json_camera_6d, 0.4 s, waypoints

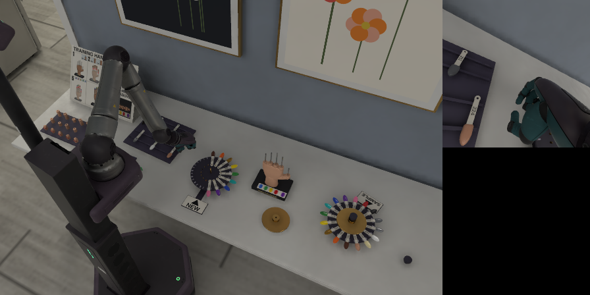R -163 6 1859, 3 63 78, 75 -53 39, 6, tips 18 32 106, 18 62 108, 6 43 74, -10 40 66, -22 39 59. Base. Camera 1501, -4 -63 -78
{"arm": {"position": [-0.163, 0.006, 1.859], "rotation": [-0.655, -0.575, 0.490, 0.755, -0.527, 0.391], "gripper": 0.006, "thumb": [0.018, 0.032, 0.106], "index": [0.018, 0.062, 0.108], "middle": [0.006, 0.043, 0.074], "ring": [-0.010, 0.040, 0.066], "little": [-0.022, 0.039, 0.059]}, "base": [0.000, 0.000, 0.000]}

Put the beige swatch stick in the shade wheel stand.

{"arm": {"position": [-0.208, -0.002, 1.879], "rotation": [0.121, -0.774, 0.622, 0.992, 0.069, -0.107], "gripper": 0.006, "thumb": [0.018, 0.032, 0.106], "index": [0.018, 0.062, 0.108], "middle": [0.006, 0.044, 0.074], "ring": [-0.010, 0.040, 0.066], "little": [-0.021, 0.039, 0.059]}, "base": [0.000, 0.000, 0.000]}
